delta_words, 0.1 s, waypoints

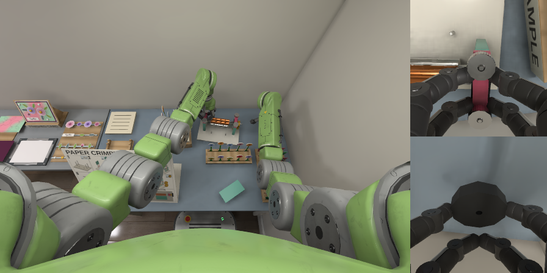R 341 778 477, 32 94 12, -27 -3 96, 48, tips 18 -31 147, 18 33 146, -18 6 146, -18 -6 145. L 3 747 518, 1 100 -1, -99 1 17, 8, tips 19 14 145, 18 -10 145, -18 -11 145, -18 15 146. Base. Head 0 62. Camera 850, 0 88 47, 100 0 0

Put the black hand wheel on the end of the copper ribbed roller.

R left 75 up 45 near 5 tipnear 3 cw 19 tipleft 23 close 16t500514496i500480495m500484491r500516491 L left 2 ccw 1 close 8t500465479i499546458m499546457r499452465 B500500500 E501499
